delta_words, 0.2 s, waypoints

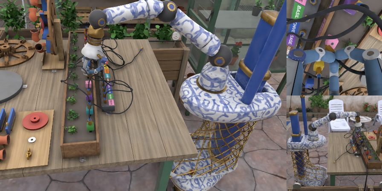R -189 645 925, -17 98 -11, -97 -19 -14, 3, tips 0 -7 130, 9 4 134, -10 5 133. Base. Camera 805, 6 63 77, 100 -9 0

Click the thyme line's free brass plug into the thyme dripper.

R left 2 near 1 tipnear 5 ccw 9 tipleft 8 close 3t500505498i488494490m511494492 B500500500
